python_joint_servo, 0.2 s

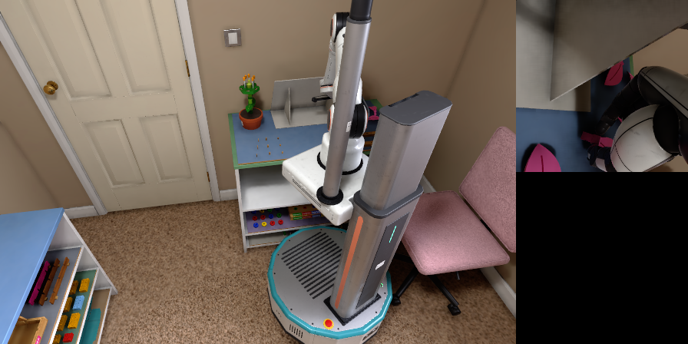R joints 36 47 105 -96 43 82, 435 -460 789, -44 -17 -88, 45 -89 -5, 8, tips 19 47 176, 22 88 178, 9 64 90, -14 60 80, -32 58 74. Torso joints 576. Base. Camera -574 730 1766, 64 -37 -67, -53 -85 -4
arm.servo_j([0.635, 0.819, 1.834, -1.682, 0.746, 1.424])
arm.gripper.move(0.008)
arm.move_thumb(0.019, 0.047, 0.176)
arm.move_index(0.022, 0.088, 0.178)
arm.move_middle(0.009, 0.064, 0.090)
arm.move_ring(-0.014, 0.060, 0.080)
arm.move_little(-0.032, 0.058, 0.074)
torso.move(0.576)
base.move(0.000, 0.000, 0.000)

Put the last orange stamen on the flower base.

arm.servo_j([0.635, 0.819, 1.833, -1.681, 0.746, 1.423])
arm.gripper.move(0.010)
arm.move_thumb(0.021, 0.044, 0.176)
arm.move_middle(0.009, 0.063, 0.096)
arm.move_ring(-0.014, 0.059, 0.087)
arm.move_little(-0.031, 0.056, 0.078)
